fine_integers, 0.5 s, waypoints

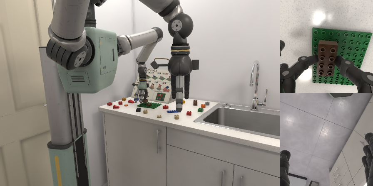R 462 -231 293, 0 0 -100, 0 100 0, 126, tips 0 -75 145, 23 74 147, 0 74 147, -23 74 147. L 157 677 58, 1 -1 -100, 34 94 -1, 25, tips 0 23 144, 23 -77 145, 0 -20 146, -23 -77 145. Base. Camera 476 -904 468, -21 95 -22, 98 21 -3
46249,-23069,29330,-9,-31398,14,12610,0,-7531,14509,2303,7364,14674,0,7364,14674,-2303,7364,14674,15679,67702,5838,5335,30892,-140,2465,0,2259,14419,2303,-7748,14469,0,-1976,14604,-2303,-7747,14470,0,0,0

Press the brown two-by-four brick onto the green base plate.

46265,-23070,29326,-8,-31389,0,12610,0,-7528,14510,2303,7360,14675,0,7360,14675,-2303,7360,14675,15529,67468,4938,5367,31057,-255,1011,0,-477,13158,2303,-7758,14461,0,1961,12382,-2303,-7758,14461,-2,0,-4
